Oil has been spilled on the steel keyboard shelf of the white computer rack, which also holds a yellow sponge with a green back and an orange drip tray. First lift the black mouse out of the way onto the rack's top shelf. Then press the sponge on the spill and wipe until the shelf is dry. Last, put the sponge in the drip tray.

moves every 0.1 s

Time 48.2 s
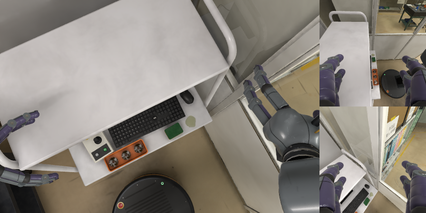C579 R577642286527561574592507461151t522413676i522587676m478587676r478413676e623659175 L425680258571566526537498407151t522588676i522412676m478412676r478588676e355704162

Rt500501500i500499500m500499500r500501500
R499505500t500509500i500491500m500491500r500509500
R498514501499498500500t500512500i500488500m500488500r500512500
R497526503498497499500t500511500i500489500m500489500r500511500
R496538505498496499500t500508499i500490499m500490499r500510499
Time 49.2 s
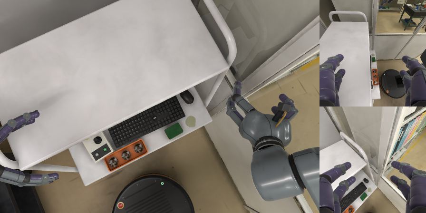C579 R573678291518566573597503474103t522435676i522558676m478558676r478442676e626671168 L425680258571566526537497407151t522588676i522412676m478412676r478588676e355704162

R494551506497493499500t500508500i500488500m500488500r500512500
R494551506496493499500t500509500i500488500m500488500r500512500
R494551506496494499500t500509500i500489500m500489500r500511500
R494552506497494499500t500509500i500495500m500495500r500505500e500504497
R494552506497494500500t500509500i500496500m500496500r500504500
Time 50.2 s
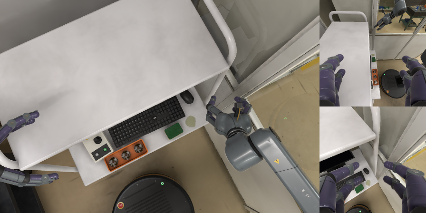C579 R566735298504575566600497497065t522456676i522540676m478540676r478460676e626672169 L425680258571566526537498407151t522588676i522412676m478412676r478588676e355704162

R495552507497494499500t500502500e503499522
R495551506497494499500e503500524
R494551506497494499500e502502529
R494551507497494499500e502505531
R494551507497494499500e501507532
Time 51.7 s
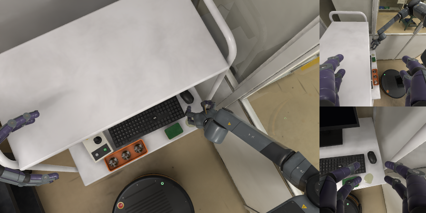C579 R555821309489586550595494531065t522458676i522542676m478542676r478458676e620689222 L425680258571566526537498407151t522588676i522412676m478412676r478588676e355704162

R494550506497494499500
R495547507497494499500
R496539505498496499500
R497528503499497500500
R498515502499498500500
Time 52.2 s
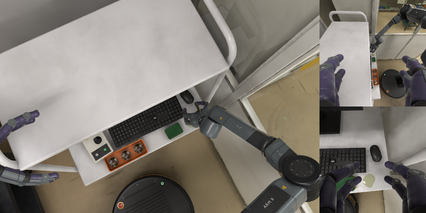C579 R553842311485588545592495540065t522458676i522542676m478542676r478458676e612701235 L425680258571566526537497407151t522588676i522412676m478412676r478588676e355704162

hold
hold
hold
R500501501
R498505506500498500500
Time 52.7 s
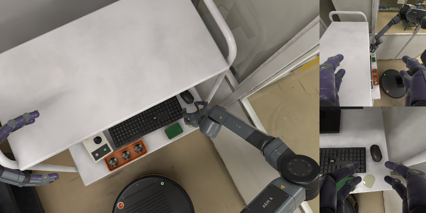C579 R553843312485588545591495540065t522458676i522542676m478542676r478458676e611702236 L425680258571566526537498407151t522588676i522412676m478412676r478588676e355704162

R496509512500497500500e491507510
R493515520500495500500e485510516
R491519526500493501500
R493519525500493501500
R496515522500494500500e485518510
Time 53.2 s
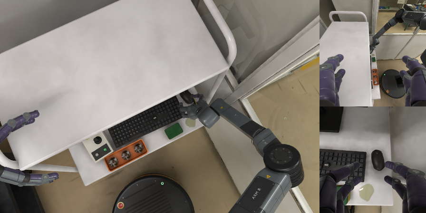C579 R549852323480589542587496550065t522458676i522542676m478542676r478458676e603709244 L425680258571566526537497407151t522588676i522412676m478412676r478588676e355704162

R498514520500495500500e490521502
R499514518501495501500e493526496
R499516520501495501500
R500518522501494501500
R500520522501494501500
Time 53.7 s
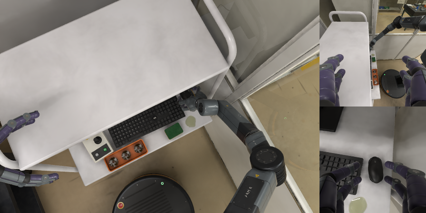C579 R548861335475589539581497559065t522458676i522542676m478542676r478458676e597724243 L425680258571566526537498407151t522588676i522412676m478412676r478588676e355704162

R501521517501496500500
R499521512501498500500
R499521507501499500500
R499521504
R499519503
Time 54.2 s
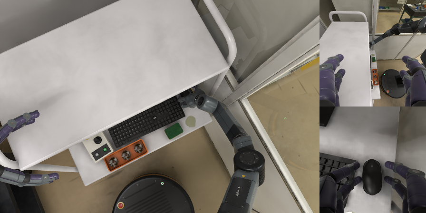C579 R547872340473588539579497562065t522458676i522542676m478542676r478458676e586739241 L425680258571566526537498407151t522588676i522412676m478412676r478588676e355704162

R498516502
R499510501
hold
Rr500499501
hold
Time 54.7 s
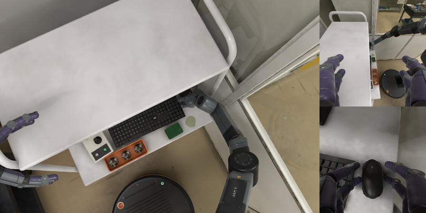C579 R547874341473588538579498561065t522458676i522542676m478542676r478459675e582743240 L425679258571566526537498407151t522588676i522412676m478412676r478588676e355704162

R500506499t500504500i500496500m500496500r500503502
R500504499t500510500i500495500m500495500r500509502
R500502499t500505500i500495500m500495500
R501502500t500505500i500495500m500495500r500504501
R501501500t500503500i500495500m500495500r500505500
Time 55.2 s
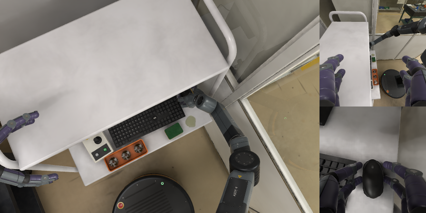C579 R546874340473588538579498561052t522465676i522536676m478537676r478463676e583742240 L425680258571566526537498407151t522588676i522412676m478412676r478588676e355704162

R501495500i500496499m500496499r500504499
R500487500t500508498i500489497m500488497r500514497
R498476497t500513496i500481494m500479494r500523494
R495468492500499500500t500513496i500481494m500477493r500524493
R493465487t500494502i500506502m500497500r500503500
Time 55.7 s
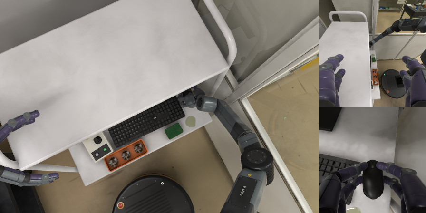C579 R545863338474588539579496562018t522480672i522517671m478535675r478466676e591732242 L425680258571566526537497407151t522588676i522412676m478412676r478588676e355704162

R491467483m500496500r500503500
R492475485r500504500
R495483489t500497501i500506502m500494500
R497491494r500506499
Rm500493499r500507499
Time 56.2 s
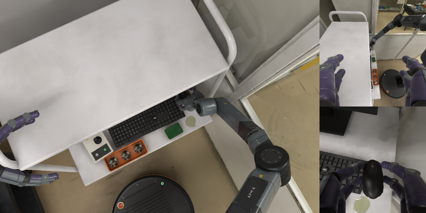C579 R543853333474588539579496562045t522468676i522532676m478536677r478464676e599719243 L425680258571566526537497407151t522588676i522412676m478412676r478588676e355704162

Rm500492499r500508499
Rr500509499
Rm500491499r500509499
Rm500491498r500510498
Rm500490498r500510498
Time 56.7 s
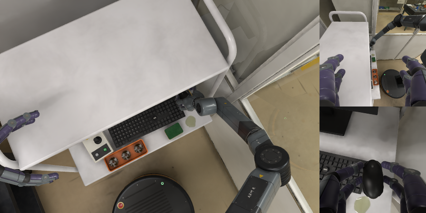C579 R542853333473588539578496562045t522468676i522532676m478535677r478465677e599719243 L425680258571566526537497407151t522588676i522412676m478412676r478588676e355704162

R499499500r500511498
Rm500489497r500512497
Rm500488497
Rr500513497
Rm500487497r500513497
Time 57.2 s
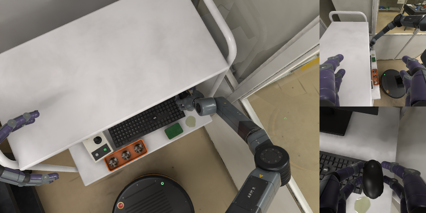C579 R542853333473588539578496562045t522468676i522532676m478535677r478465677e599719243 L425680258571566526537497407151t522588676i522412676m478412676r478588676e355704162

R500495497500501500500r500514497
R501487493m500486496r500514496
R502476487500502500500r500515496e512474500
R503465480500504500500m500485496e519465494
R503456476500504500500r500516496
